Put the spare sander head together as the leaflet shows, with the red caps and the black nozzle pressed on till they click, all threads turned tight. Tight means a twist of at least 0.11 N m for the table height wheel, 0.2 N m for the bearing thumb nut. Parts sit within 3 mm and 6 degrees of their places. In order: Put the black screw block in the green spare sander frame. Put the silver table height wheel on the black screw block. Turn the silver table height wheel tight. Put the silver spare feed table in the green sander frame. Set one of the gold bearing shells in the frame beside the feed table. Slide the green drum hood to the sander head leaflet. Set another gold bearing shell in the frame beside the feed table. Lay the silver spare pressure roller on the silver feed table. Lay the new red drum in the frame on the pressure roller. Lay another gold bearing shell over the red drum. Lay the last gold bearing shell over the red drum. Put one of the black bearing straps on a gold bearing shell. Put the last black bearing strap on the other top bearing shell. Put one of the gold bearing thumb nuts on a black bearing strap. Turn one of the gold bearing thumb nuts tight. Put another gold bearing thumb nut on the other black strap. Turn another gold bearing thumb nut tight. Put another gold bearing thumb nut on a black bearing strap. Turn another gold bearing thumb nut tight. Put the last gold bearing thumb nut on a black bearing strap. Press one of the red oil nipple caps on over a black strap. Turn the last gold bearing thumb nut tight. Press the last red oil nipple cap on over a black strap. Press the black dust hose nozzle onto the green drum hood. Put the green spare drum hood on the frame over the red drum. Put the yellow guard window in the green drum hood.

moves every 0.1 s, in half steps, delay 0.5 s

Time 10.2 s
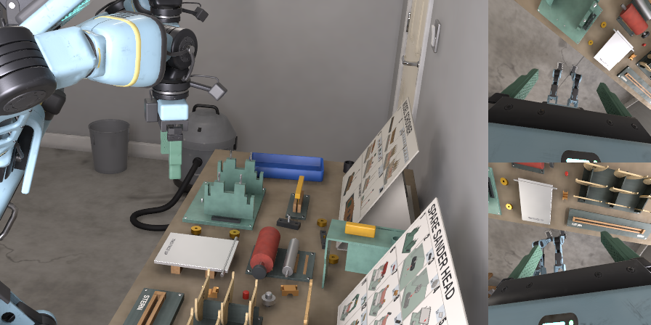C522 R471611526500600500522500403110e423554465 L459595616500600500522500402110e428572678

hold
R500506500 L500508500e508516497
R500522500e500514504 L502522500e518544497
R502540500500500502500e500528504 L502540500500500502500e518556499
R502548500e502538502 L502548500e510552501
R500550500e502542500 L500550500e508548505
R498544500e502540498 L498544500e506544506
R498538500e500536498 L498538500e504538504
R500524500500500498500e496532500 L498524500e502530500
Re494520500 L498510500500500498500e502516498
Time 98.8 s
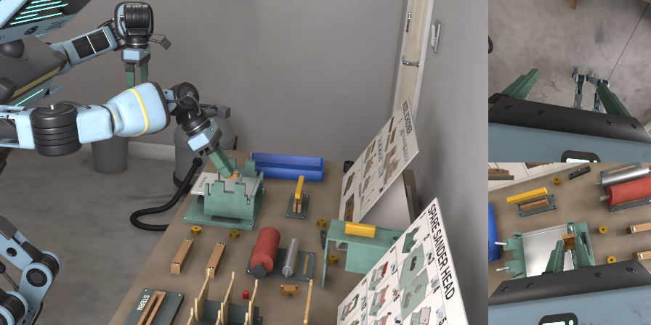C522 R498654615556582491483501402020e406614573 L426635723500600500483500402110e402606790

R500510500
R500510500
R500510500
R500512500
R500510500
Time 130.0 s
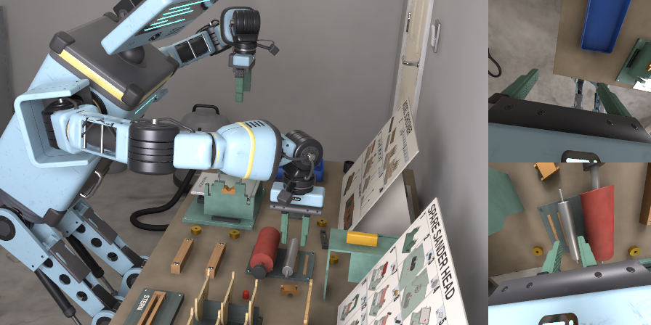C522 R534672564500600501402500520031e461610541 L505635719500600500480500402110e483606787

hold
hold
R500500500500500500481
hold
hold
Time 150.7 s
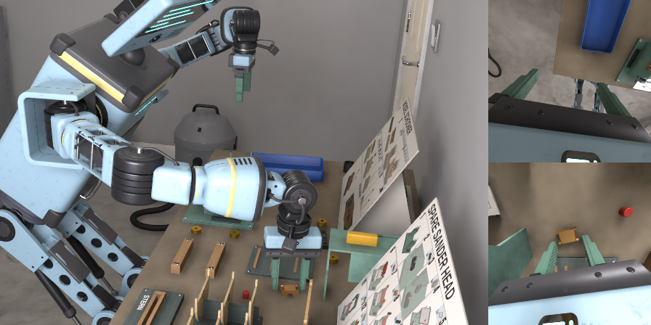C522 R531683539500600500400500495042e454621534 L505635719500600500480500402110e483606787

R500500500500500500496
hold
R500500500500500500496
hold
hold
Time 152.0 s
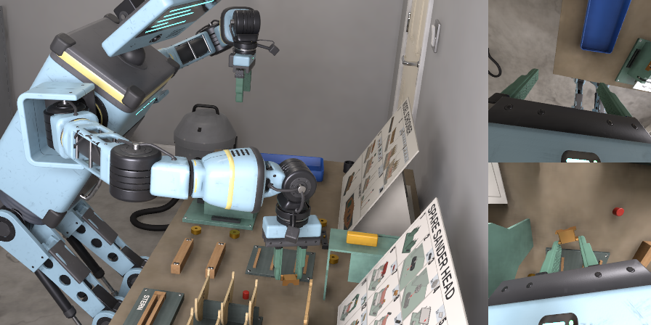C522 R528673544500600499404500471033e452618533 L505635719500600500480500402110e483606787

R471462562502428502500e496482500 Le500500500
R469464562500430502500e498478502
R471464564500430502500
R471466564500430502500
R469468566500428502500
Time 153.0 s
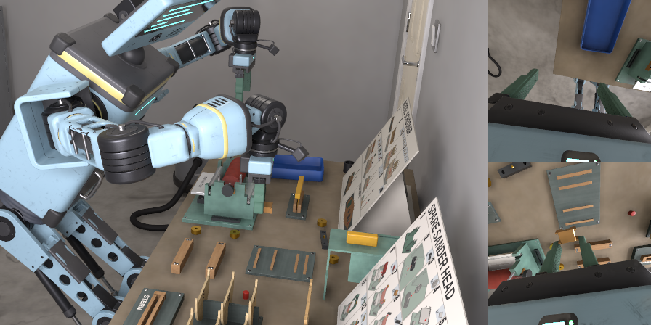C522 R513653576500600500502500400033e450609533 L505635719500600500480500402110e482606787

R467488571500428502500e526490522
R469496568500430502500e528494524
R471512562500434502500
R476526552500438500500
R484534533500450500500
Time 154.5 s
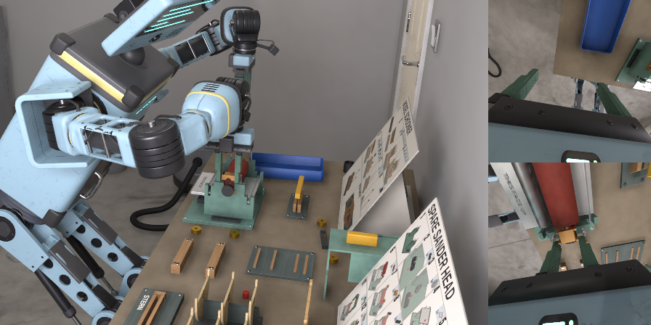C522 R497656610500600499598500481033e463610543 L505635719500600500480500402110e482606787

R502510500
R502510500
R500510500
R500510500
R500512500
R500510502
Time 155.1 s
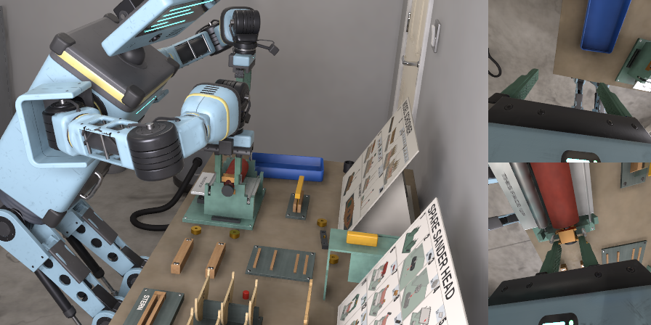C522 R497657610501600500598499480033e462611542 L505635719500600500480500402110e482606787

R500508502
R500510502e498500496
R500510502e498496498
R500506502e498500496
R500500500e500502500
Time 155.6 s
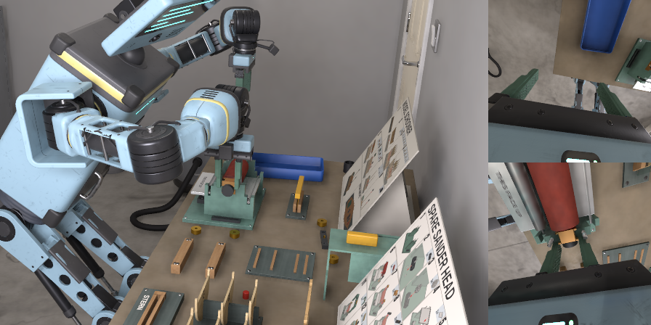C522 R497660610501600500598499480033e462613542 L505635719500600500480500402110e482606787

Re500506498
hold
hold
L500500500
hold
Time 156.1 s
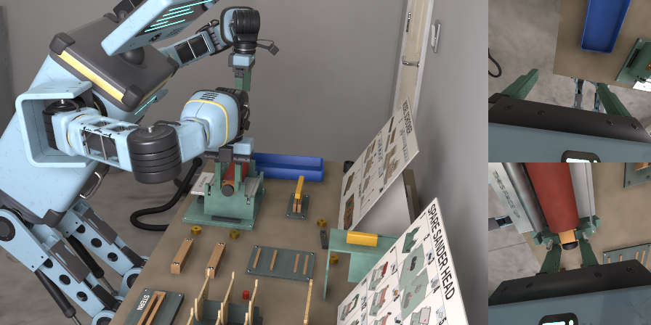C522 R497661610501600500598499480033e462613541 L505635719500600500480500402110e482606787

R500500500500500500514
R500500500500500500506
hold
R500500500500500500496
hold
R500500500500500500496
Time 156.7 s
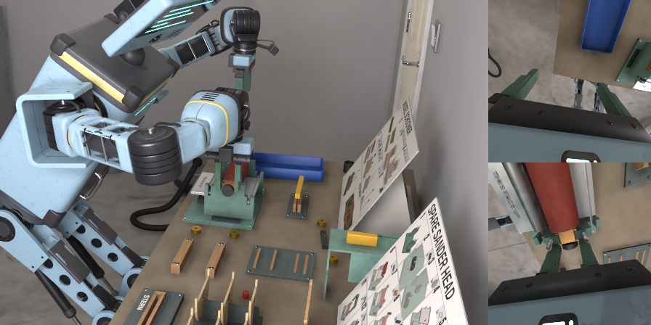C522 R497661610501600500598499480039e462613542 L505635719500600500480500402110e483606787

hold
hold
hold
hold
R500470500
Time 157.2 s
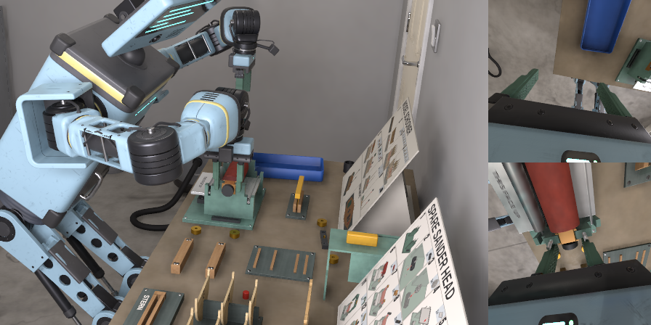C522 R497661610501600500598499480040e462613542 L505635719500600500480500402110e483606787

R498440498
R489424481
R475424458500500500511
R457432429e432474451
R443442408e411482442
R441452402e406494445
R445464408
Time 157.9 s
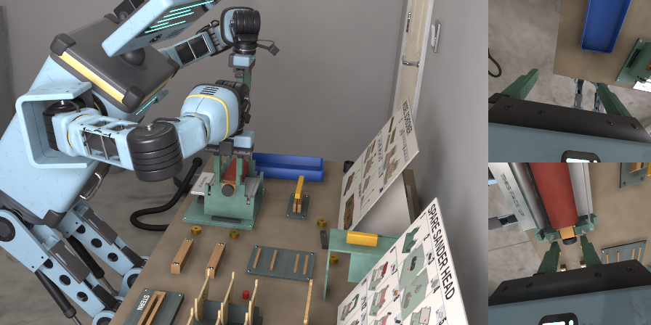C522 R497653610501600500598499480039e460609541 L505635719500600500480500402110e483606787

R457478429498500502500
R470492450
R486498475
hold
R500502500
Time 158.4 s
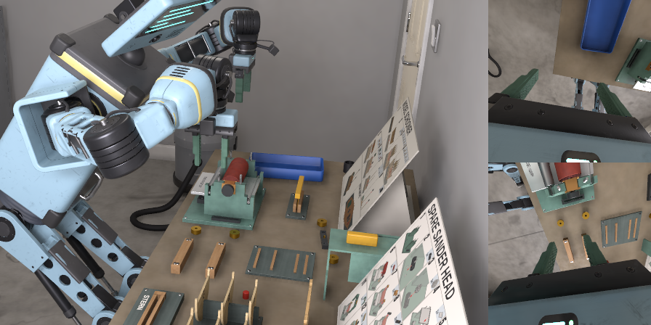C522 R484636588501600501598499480050e438606527 L505635719500600500480500402110e482606787

hold
hold
hold
hold
B500502500
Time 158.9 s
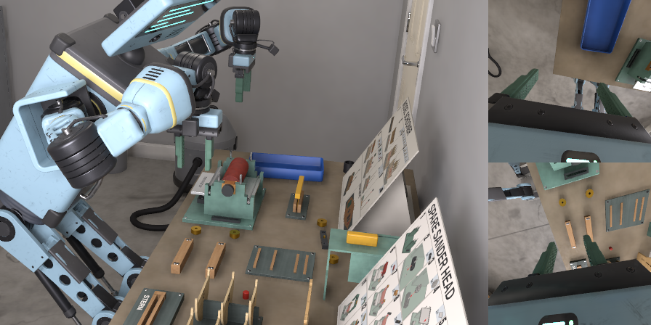C522 R478635579501600500598499481050e431607524 L505635719500600500480500402110e482606787

B501506501
B502509502
B502511503
B502514503
B502517503
B503519504
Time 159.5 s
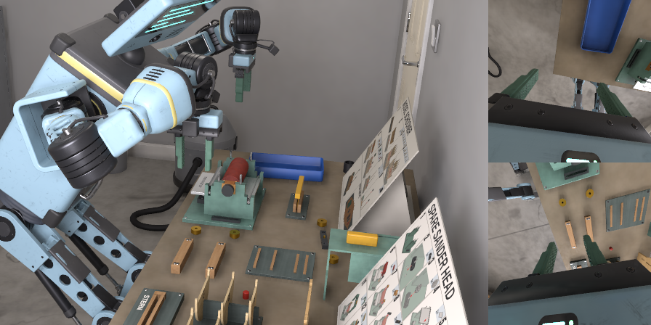C522 R479635580500600500598500481050e432607525 L505635720500600500480500402110e483606788

B503522505
B504524505
B504526505
B504528506
B504530507
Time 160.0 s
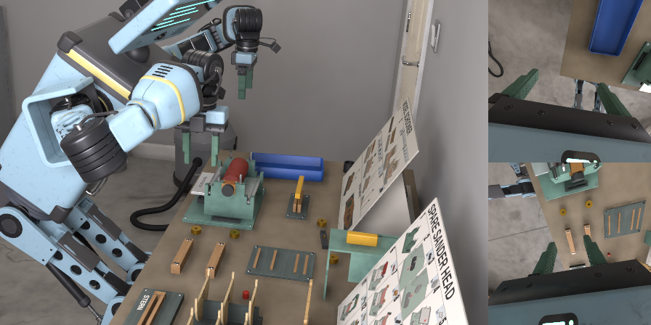C522 R483635590500600500598500482050e436607533 L507635730500600500482500402110e484606797

B505532507
B505534507
B505535507
B505536507
B506538508
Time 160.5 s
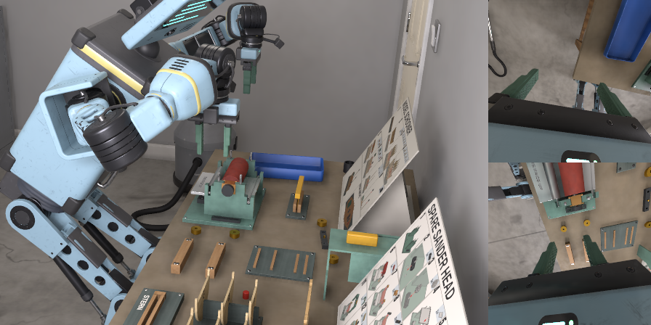C522 R489635605500600500599500484050e444607548 L510635745500600500484500401110e486606813

B506539508
B506539508
B506539508
B506539508
B506540508
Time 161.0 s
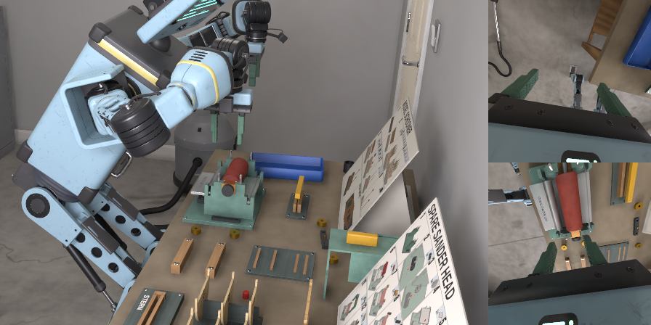C522 R498635628500600500599500487050e454607568 L515635769500600500487500401110e488606834

B505540509
B505539509
B506538508
R500500498 B506537507
B505537507
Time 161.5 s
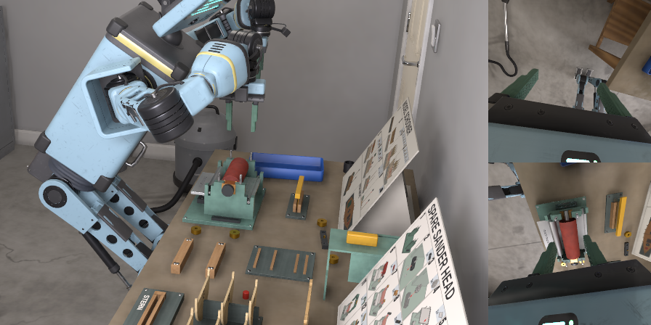C522 R506635652500600500600500490050e464607590 L519635794500600500490500401110e490606857

B505536508
B505534508
B505532507
B505531506
B504529506
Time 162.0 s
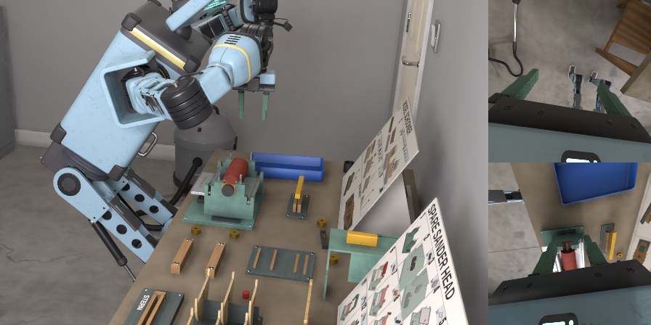C522 R513635673500600500600500493050e473607613 L522635815500600500493500400110e491606880

B504527506
B504524505
B504522504
B503520504
B502517504
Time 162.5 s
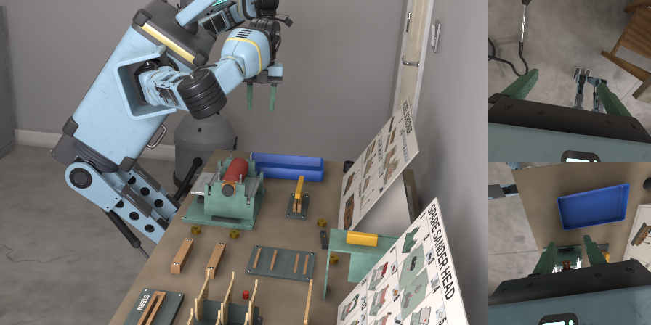C522 R518635693500600500600500495050e480607631 L523635835500600500495500400110e491606899

B502515503
B502512502
B502509502
B501506502
B500504501
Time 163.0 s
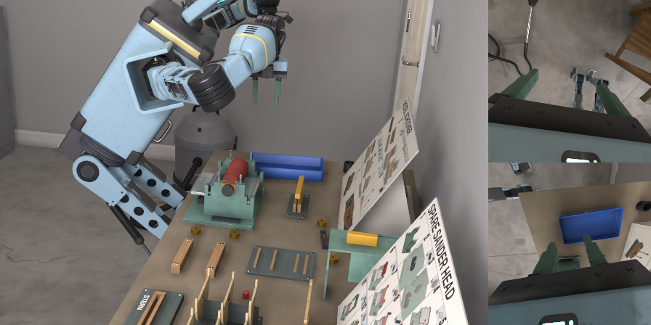C522 R522635706500600500600500497050e485607644 L524635848500600500497500400110e491606912

B501503502
B507507507
B514514514
B521522522
B526528528
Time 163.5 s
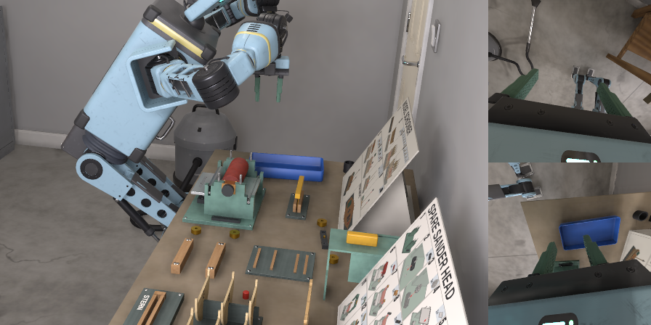C522 R523635711500600500600500498050e487607649 L525635854500600500498500400110e491606917

B530531531
B530532531
B528530530
B524526526
B519520520
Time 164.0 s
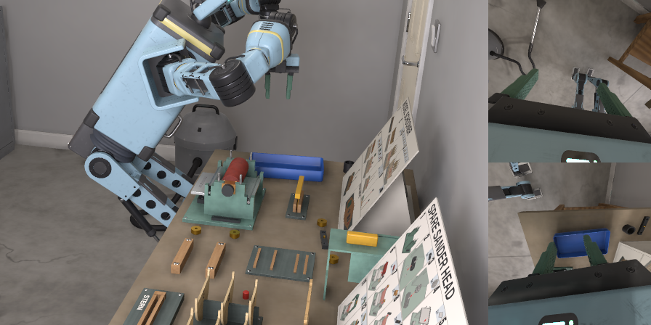C522 R538635729500600500600500505050e503607662 L529635871500600500505500400110e491606929

B512512512
B504505505
hold
hold
hold
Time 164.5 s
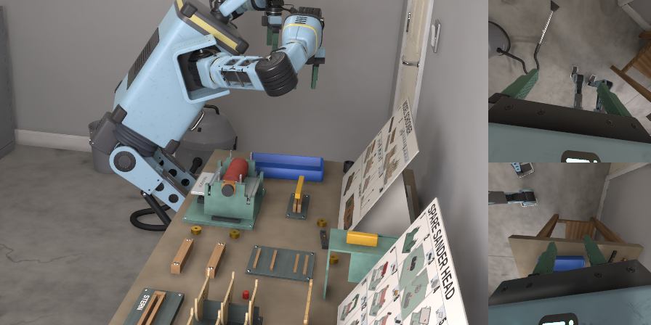C522 R556635753500600500599500514050e530607685 L534635894500600500514500401110e490606950

hold
hold
hold
R502500498500504500500
R511506489500518500500
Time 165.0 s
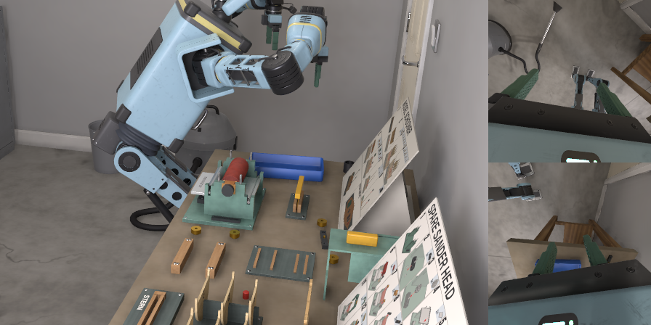C522 R556635755500600500599500515050e531607687 L533635895500600500515500401110e489606952

R522512478500536500500
R534518467500554500500
R541522461500566500500
R543524459500572500500
R545524457500572498500
R545524457500572498500e487506491
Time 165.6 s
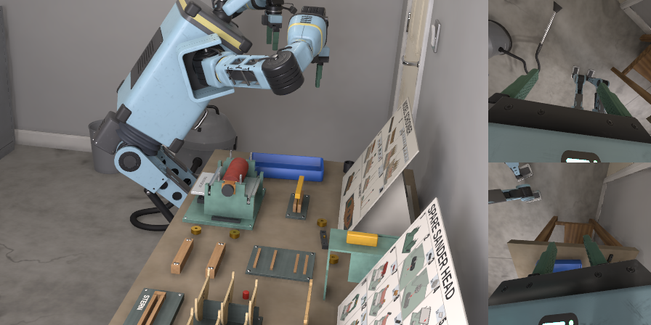C522 R558636754500600500600500506050e530608686 L533635896500600500515500401110e489606952

R543524459500572500500e489502493
R543522459500572500500
R543524459500572500500
R543524459500570498500
R543524459500570498500
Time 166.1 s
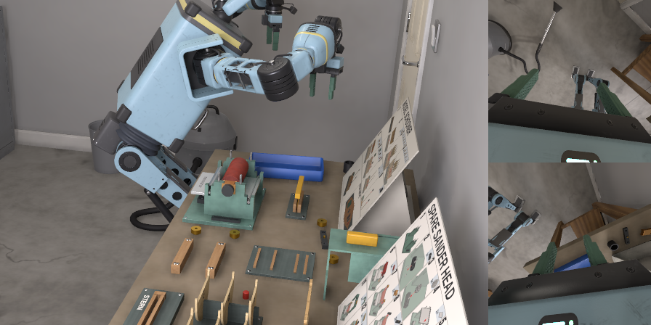C522 R570642743500600500584500445050e527612683 L533635896500600500515500401110e489606952

R543524459500572500500
R543524459500572500500
R543526459500570498500e502500504
R543526459498570498500
R543524459500572500500
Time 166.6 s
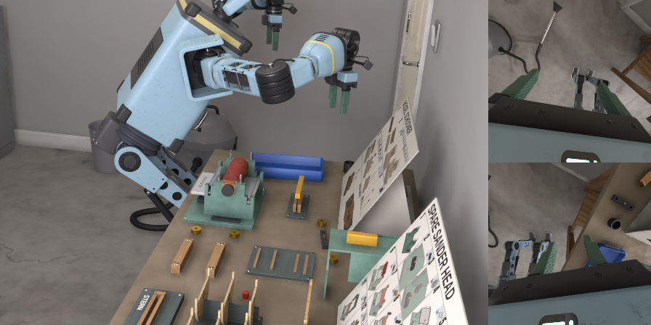C522 R582648732500600500530500405050e526614682 L533635896500600500515500401110e489606952

R543526459500572500500
R543526461500572498500
R543528461500572498500
R543526459500570498500e519498513
R541528459498570500500
